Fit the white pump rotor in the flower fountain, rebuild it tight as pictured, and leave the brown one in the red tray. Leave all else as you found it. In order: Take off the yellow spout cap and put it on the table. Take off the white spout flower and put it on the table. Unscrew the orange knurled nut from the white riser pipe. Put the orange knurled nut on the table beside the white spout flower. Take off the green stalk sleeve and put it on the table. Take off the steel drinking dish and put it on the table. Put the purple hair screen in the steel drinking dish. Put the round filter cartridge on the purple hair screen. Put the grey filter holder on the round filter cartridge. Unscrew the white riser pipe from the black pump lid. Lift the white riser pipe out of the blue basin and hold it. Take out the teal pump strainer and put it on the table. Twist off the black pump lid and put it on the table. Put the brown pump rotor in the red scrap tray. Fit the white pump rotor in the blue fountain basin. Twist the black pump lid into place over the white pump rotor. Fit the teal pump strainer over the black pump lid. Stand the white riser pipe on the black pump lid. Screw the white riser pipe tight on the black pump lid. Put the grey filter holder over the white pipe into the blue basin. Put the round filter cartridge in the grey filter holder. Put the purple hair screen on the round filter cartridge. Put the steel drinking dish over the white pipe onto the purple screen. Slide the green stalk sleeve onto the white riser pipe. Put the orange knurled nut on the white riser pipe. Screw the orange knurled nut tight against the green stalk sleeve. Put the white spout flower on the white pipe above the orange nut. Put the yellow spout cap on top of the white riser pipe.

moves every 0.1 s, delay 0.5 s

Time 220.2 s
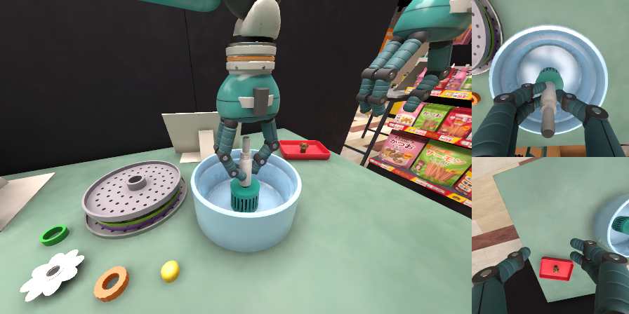C530 R564514317500600500402500481062t500460646i512539647m488539647e623458271 L502537305500600500598500522011t500514645i512486646m488487646e432471280 E489530

L500500500500554500500
L500499500500555499500
L500499501500554499500
L500500501500554500500
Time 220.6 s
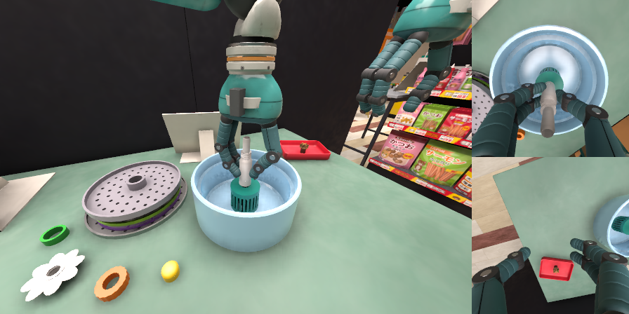C530 R564514317500600500402500481062t500460646i512539647m488539647e623458271 L502537305500600500582500443011t500514645i512486646m488487646e432470280 E489530

L500499501501555500500
L501499501501555500500
L501500501500549500500
L501499500500529500500
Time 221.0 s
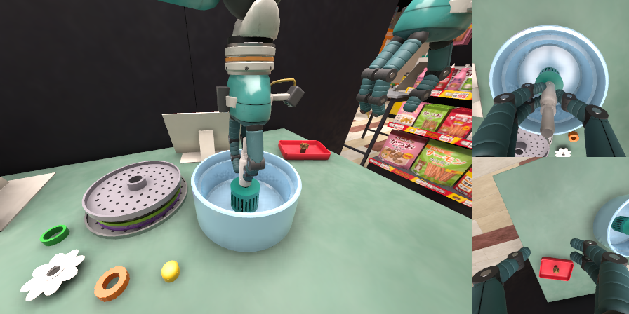C530 R564514317500600500402500481062t500460646i512539647m488539647e623458271 L502538305500600500513500401011t500514645i512486646m488487646e431469280 E489530

hold
hold
Lt500475487i500519492
Lt500488495i500509497m500509497
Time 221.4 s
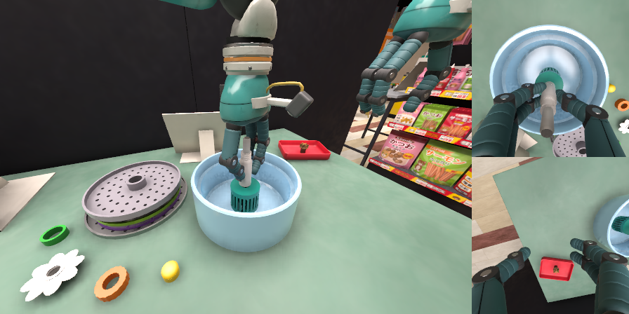C530 R564514317500600500402500481062t500460646i512539647m488539647e623458271 L501538305500600500435500424011t500514645i512486646m488487646e431469280 E489530

Lt500501500i500500501m500500501
Lt500502500i500499500m500498500
L501500500t500502500i500497500m500497500
Lt500503499i500496499m500496499
Lt500505500i500494500m500494500
Lt500505499i500496500
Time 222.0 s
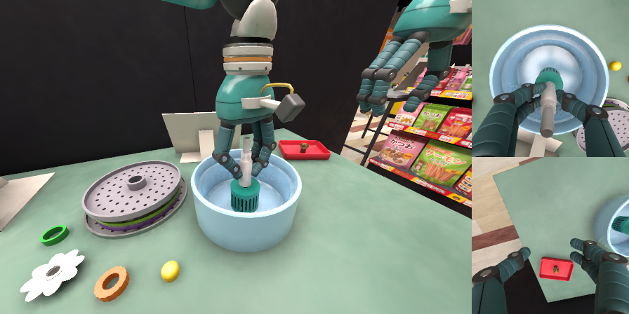C530 R564514317500600500402500481062t500460646i512539647m488539647e623458271 L501538305500600500418500443011t500515645i512486646m488487646e431468280 E489530

Lt500503500
hold
hold
L500500500500486500500
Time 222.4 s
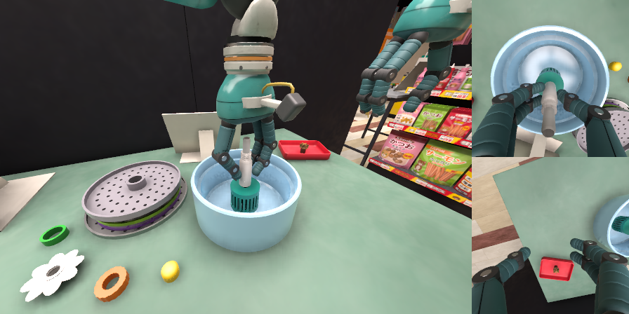C530 R564514317500600500402500481062t500460646i512539647m488539647e623458271 L502537305500600500418500443018t500518646i512483646m488484646e431468280 E489530

L500500499500463500500
L500500499499450500500
L500500499499447499500
L501500500500446500500
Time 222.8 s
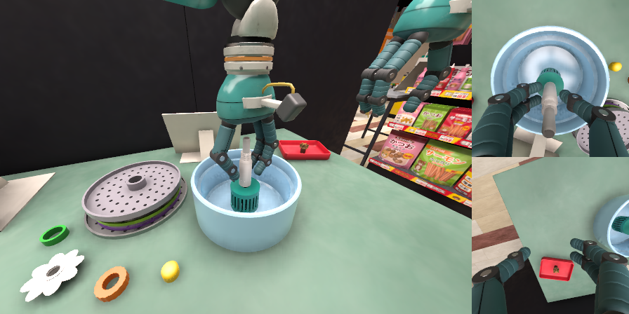C530 R564514317500600500402500481062t500460646i512539647m488539647e623458271 L502537305500600500418500443026t500523645i512479646m488479646e431468280 E489530

L501500500500445500500
L501500500500445500500
L500500500499446500500
L501500500499446500500
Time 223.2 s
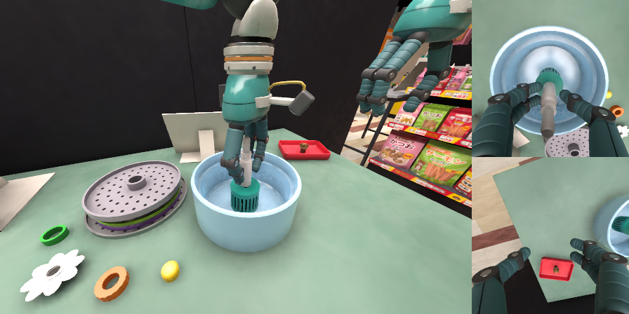C530 R564514317500600500402500481062t500460646i512539647m488539647e623458271 L502538305500600500462500408027t500523645i512479646m488479646e431469280 E489530

L501500501500446500500
L501500501500445500500
L500500500500445500500
L500500501500445500500
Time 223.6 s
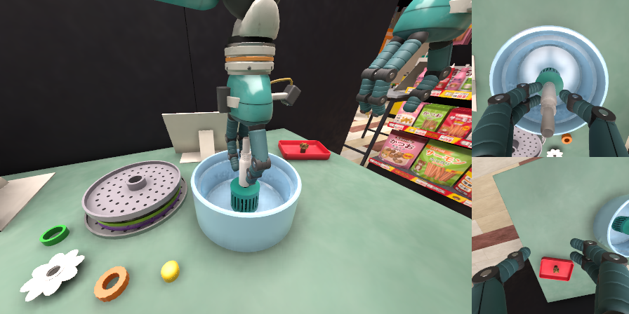C530 R564514317500600500402500481062t500460646i512539647m488539647e623458271 L502538305500600500543500410027t500523645i512479646m488479646e431470280 E489530

L500500501500446500500
L500500501499446500500
L500500500499446500500
L499500500500445500500
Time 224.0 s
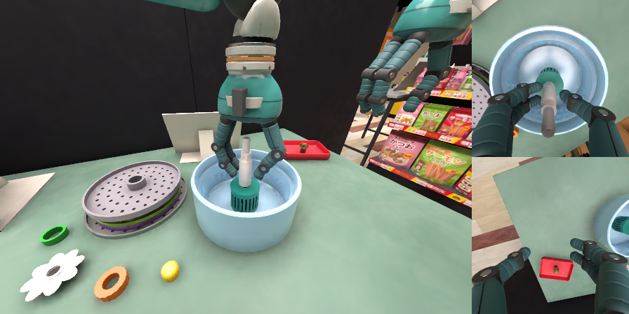C530 R564514317500600500402500481062t500460646i512539647m488539647e623458271 L502538305500600500596500471027t500523645i512479646m488479646e432471280 E489530

L499500500500446500500
L499500501500446500500
L500500501500446500500
L500500500500445500500
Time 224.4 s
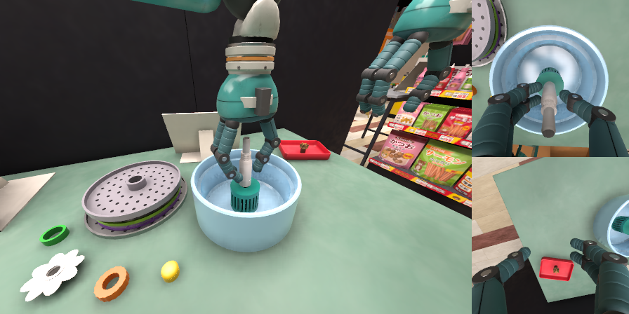C530 R564514317500600500402500481062t500460646i512539647m488539647e623458271 L502537305500600500586500551027t500523645i512479646m488479646e432472280 E489530

L499500500499445500500
L499500500499460500500e499499500
L500500500500482500500
hold
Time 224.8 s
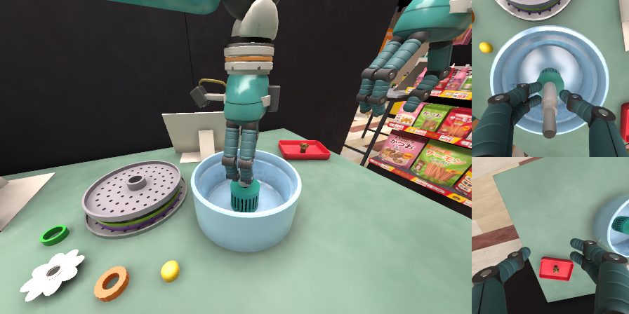C530 R564514317500600500402500481062t500460646i512539647m488539647e623458271 L502537306500600500520500598027t500523645i512479646m488479646e431474280 E489530

Lm500501500
Lt500495500i500505500m500505500
hold
Lt500495500m500505500
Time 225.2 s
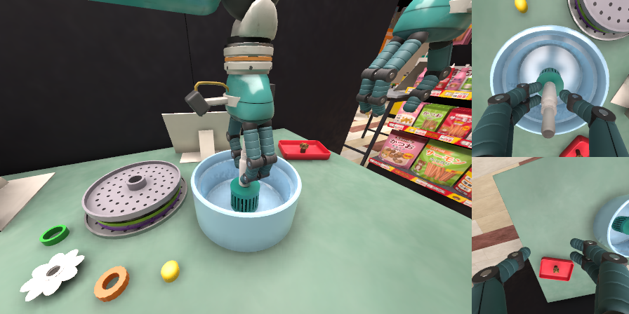C530 R564514317500600500402500481062t500460646i512539647m488539647e623458271 L502537306500600500455500589027t500523645i512479646m488479646e431474280 E489530

Lt500495500i500505500m500505500
Lt500495500i500505500m500505500
Lt500501500i500505500m500505500
Lt500494497i500504498m500505498
Lt500483493i500511495m500511495
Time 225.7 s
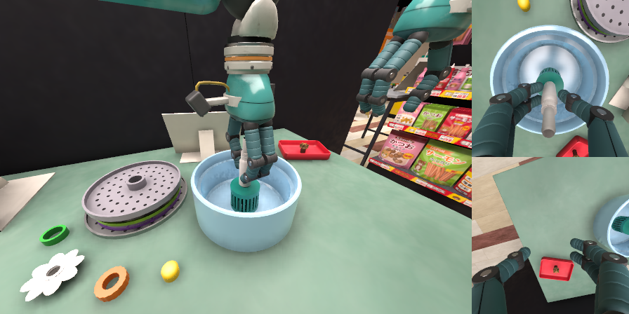C530 R564514317500600500402500481062t500460646i512539647m488539647e623458271 L502537306500600500454500589020t500519645i512482647m488482647e431474280 E489530

Lt500474487i500518491m500517491
Lt500474486i500518491m500518491
L500500500500515500500i500519491m500519491
L500500500500537500500t500475487
L501499500500550500500i500519492
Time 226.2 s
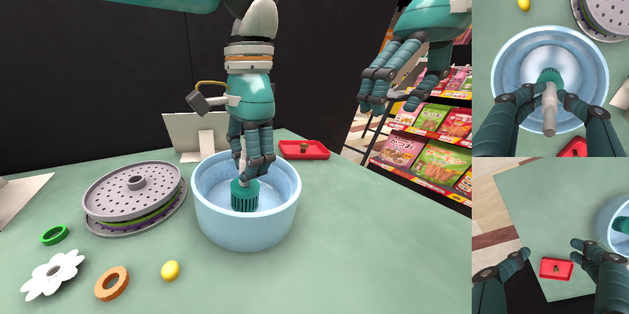C530 R564514317500600500402500481062t500460646i512539647m488539647e623458271 L502537305500600500454500589014t500517645i512486647m488487647e431474280 E489530

L501499499501554500500
L501500499501555500500
L501500499500554500500
L501499499500554500500
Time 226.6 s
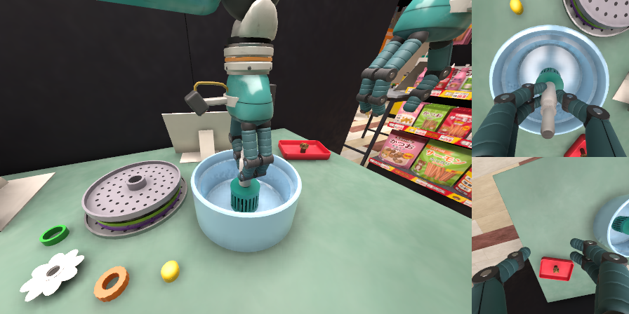C530 R564514317500600500402500481062t500460646i512539647m488539647e623458271 L502538306500600500470500595011t500515645i512487646m488487646e431474280 E489530

L500499499501555500500
L500500499501555500500
L500500499500554500500
L500499499500555500500
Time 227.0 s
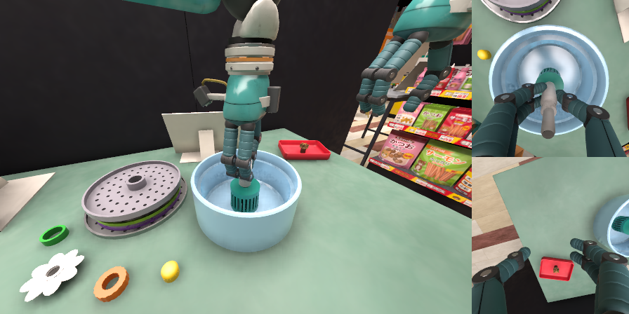C530 R564514317500600500402500481062t500460646i512539647m488539647e623458271 L502538306500600500549500587011t500515645i512487646m488487646e432472280 E489530

L500499499501555500500
L500500499501554500500
L499500499500554500500
L499499499500555500500
